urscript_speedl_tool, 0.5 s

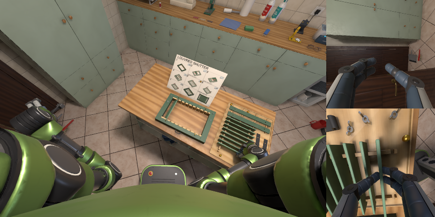R 510 872 155, 0 100 0, -50 0 -86, 0, tips 0 -8 144, 12 9 146, -12 9 146. L -583 509 304, -71 26 66, 16 96 -21, 20, tips 0 19 146, 12 -18 147, -12 -18 147. Base. Camera 931, 0 87 49, 100 0 0

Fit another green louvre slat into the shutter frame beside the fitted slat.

speedl(in_tool([-0.192, -0.070, -0.063, 0.22, -0.06, -0.64]), a=5) # right
rq_move(255) # right
set_thumb([0.000, 0.000, 0.000]) # right
set_index([0.000, 0.000, 0.000]) # right
set_middle([0.000, 0.000, 0.000]) # right
speedl(in_tool([0.000, 0.000, 0.000, 0.00, 0.00, 0.00]), a=5) # left
rq_move(215) # left
set_thumb([0.000, 0.000, 0.000]) # left
set_index([0.000, 0.000, 0.000]) # left
set_middle([0.000, 0.000, 0.000]) # left
set_base([0.000, 0.000, 0.000])
